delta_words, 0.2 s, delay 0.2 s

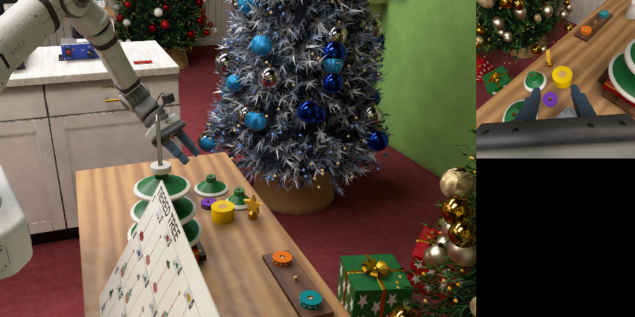R -130 548 1225, 69 64 -34, -45 1 -89, 48. Camera 1429, 0 41 91, 100 0 0

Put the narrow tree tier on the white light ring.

R right 36 down 49 away 79 tipaway 0
